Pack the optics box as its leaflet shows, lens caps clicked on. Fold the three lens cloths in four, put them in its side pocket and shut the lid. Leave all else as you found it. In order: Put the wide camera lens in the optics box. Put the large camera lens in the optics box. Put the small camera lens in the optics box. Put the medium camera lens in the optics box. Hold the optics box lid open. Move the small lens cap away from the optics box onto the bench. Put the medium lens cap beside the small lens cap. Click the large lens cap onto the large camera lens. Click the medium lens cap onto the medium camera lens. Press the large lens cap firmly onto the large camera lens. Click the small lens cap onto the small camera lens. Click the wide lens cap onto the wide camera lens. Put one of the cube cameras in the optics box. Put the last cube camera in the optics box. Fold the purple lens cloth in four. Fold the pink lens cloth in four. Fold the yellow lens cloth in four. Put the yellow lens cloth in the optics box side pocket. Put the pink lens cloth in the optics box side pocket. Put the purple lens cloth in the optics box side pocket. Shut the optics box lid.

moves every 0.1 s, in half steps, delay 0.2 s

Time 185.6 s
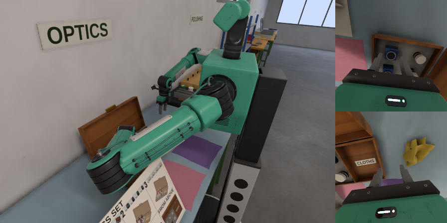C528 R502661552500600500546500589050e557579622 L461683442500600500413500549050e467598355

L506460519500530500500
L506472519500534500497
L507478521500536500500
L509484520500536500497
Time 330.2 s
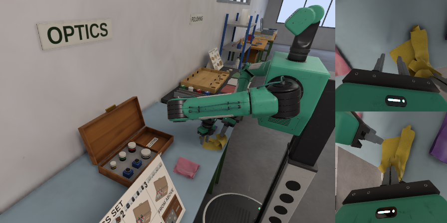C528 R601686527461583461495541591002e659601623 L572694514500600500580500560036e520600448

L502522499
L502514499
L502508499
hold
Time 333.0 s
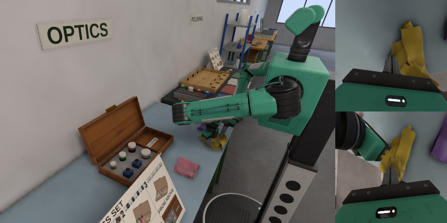C528 R601686527461583461496541591002e659601623 L579701518500600500579500562002e525606454

R480474506503508494500e489492501 L474452480500474500500
R479472507503510494500e479486502 L471450479500474500500
R473468510505510493500 L470452477500474500500
R471466509504512491500 L466450477500474500500
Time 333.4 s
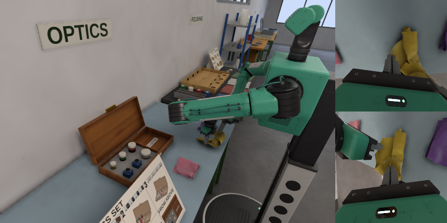C528 R596681529463586465503539592002e657600623 L573691515500600500565500576002e521602448

R469464510504512491500 L463448477499474498500
R467462511506512490500 L463446477500474500500
R467460511506512490500 L463446477498474501500
R467460511504514491500 L464448478500474500500
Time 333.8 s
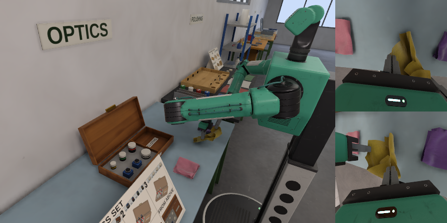C528 R589674531466590471514535593002e651596624 L565680510500600500548500588002e516596438

R465458511503514489500 L462448479500474500500
R464456512505514488500 L462448479500474500500
R464456512505514488500 L463448481500474500500
R465458511505514488500 L464450483500474500500
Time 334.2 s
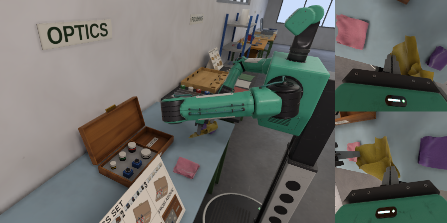C528 R581665534471593478526530592002e643590624 L556668506500600500529500596002e513589429

R465458511508514489500 L466450486500474500500e494468472
R465458511508516489500 L467452488498474501500e494466476
R466462513505516488500 L468454490498476501500
R468462512505516488500 L471458493500476500500
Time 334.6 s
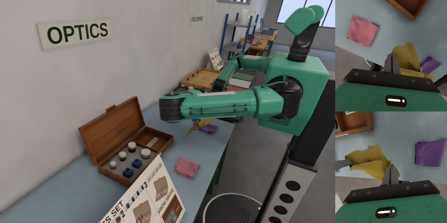C528 R573655537478596485539523589002e634583622 L548657502500600500510500600002e511582421

R470462511507516487500e459468486 L474460493500474500500
R473464510507516487500e460468485 L477462494500474500500
R475468509506516486500 L478464496500474500500
R477472508507516487500 L481468499500474500500
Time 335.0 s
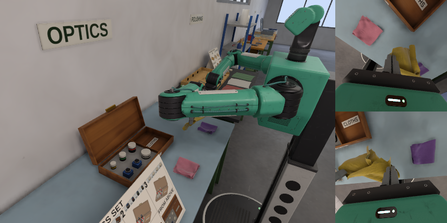C528 R566647540485599492551515585002e626577620 L542648501500600500490500600002e510577416

R480472509507518487500 L485470501500474500500
R481476508507518487500 L488474502500474500500
R485480506505516488500 L490478503498476501500
R492488502503508492500 L496488500498484501500
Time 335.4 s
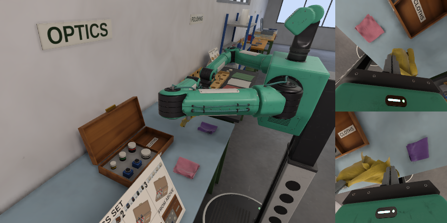C528 R560641542495600498563505577002e619572617 L537641501501600500471500596002e510573413

hold
L502498499
hold
hold
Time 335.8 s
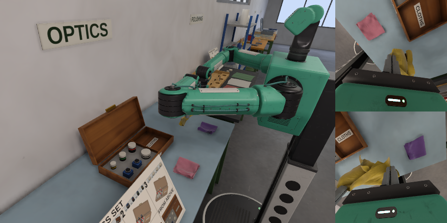C528 R558639543500600500567500574002e615570615 L536640501500600500461501592002e510572413

hold
R502498499
hold
R503498501
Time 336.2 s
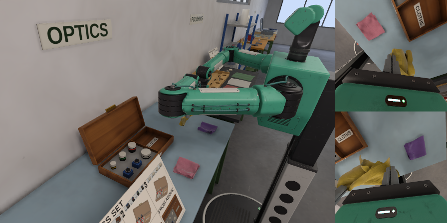C528 R559639543500600500567500574002e616570615 L536639501500600500462501592002e510572413

hold
R504498500
hold
R502498499
hold
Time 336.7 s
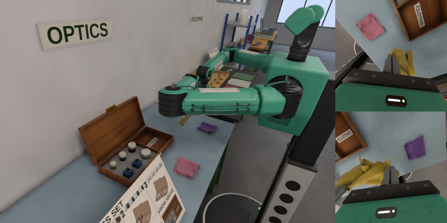C528 R559639543500600500567500574002e616570615 L536639502500600500462500592002e510572413

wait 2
R503482501 L503482496
R504464503 L503464496
R505450502 L500450496
R506444503502502499500 L499444494
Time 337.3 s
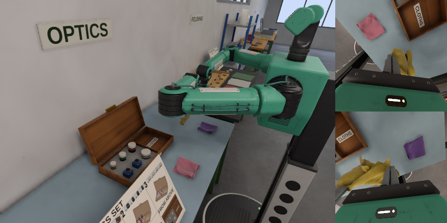C528 R559637543500600500567500574002e616569615 L536637501500600500462501592002e510571413

R506442503 L501442493
R505442504 L500442496
R506450506 L499450494
R506480506 L498480496e500482496
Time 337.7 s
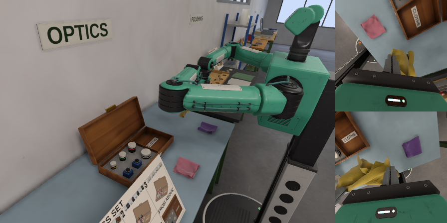C528 R559625544500600500568500573002e617563616 L536625501501600500462500592002e510566411

R503604505 L498602496
R502688504e488590495 L496688497e497554508
R501528502e500504500 L496528497e499514503
R504344503e509414504 L498342496e502448487
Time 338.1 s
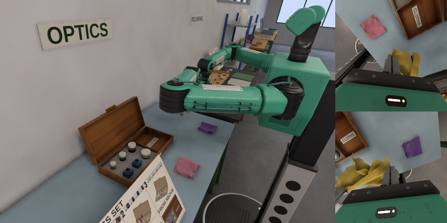C528 R560636544500600500568500573002e618566616 L536636500501600500462501592002e510567411

R512462498e501484502 L508464489e500498496
R512646498e490578494 L507646492499500503500e500578509
R500542504e497522499 L495542498e499520503
R495356507e509424504 L491356500e500424491
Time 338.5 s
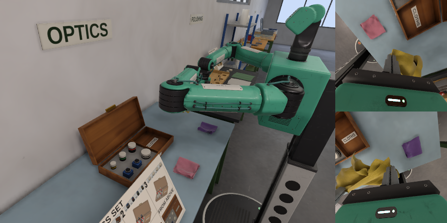C528 R560634544500600500568500573002e618563616 L537634500501600500462500592002e510566411

R508462503e502480504 L502460495e497480499
R516646496e490580494 L511646490e501582511
R504536503e497520499 L500536496e499520503
R498352505e508420503 L493352499e501422497
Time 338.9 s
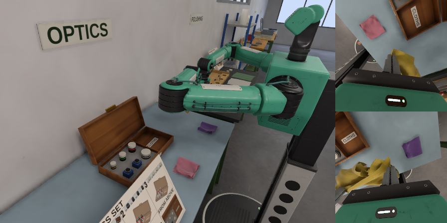C528 R560634544500600500568500573002e618564616 L536634500501600501462500592002e510566411

R507464501e501484502 L502464495e500482500
R512650498e490582494 L509650491e500582509
R502538504e497520499 L498538496e499518503
R498332505e511412503 L493332499e500410496
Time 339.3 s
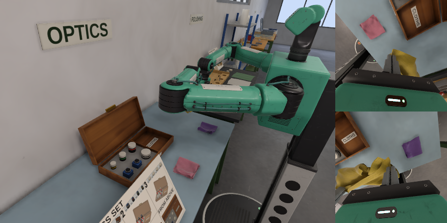C528 R560634544500600500568500573002e618564616 L536634500500600501462500592002e510566411

R512336501e510416502 L503336494
R518452495502498499500 L512452489
R505506502 L502506495
R497508506
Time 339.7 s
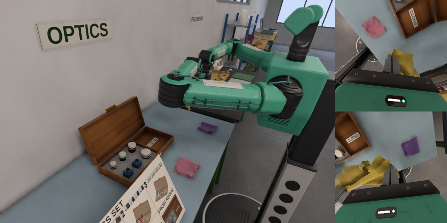C528 R560617544499600500568501573002e619558616 L536617500500600501462499592002e510560411

hold
hold
hold
hold
